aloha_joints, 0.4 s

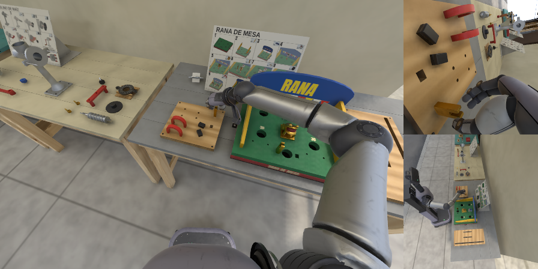R joints 96 38 74 87 -90 -34 -34, 616 -45 35, 45 -13 -89, 26 97 -1, 25, tips 12 20 105, 20 58 105, 5 58 105, -8 34 55. Torso joints 715. Base. Camera 124 2 527, 58 2 -82, 3 -100 0
[1.679, 0.665, 1.290, 1.512, -1.566, -0.586, -0.589, 0.31, 0.012, 0.020, 0.105, 0.020, 0.058, 0.105, 0.005, 0.058, 0.105, -0.008, 0.034, 0.055, 0.715, 0.000, 0.000, 0.000]

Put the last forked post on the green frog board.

[1.599, 0.612, 1.270, 1.410, -1.558, -0.511, -0.650, 0.31, 0.012, 0.020, 0.105, 0.020, 0.058, 0.105, 0.005, 0.059, 0.105, -0.008, 0.034, 0.055, 0.715, 0.000, 0.000, 0.000]
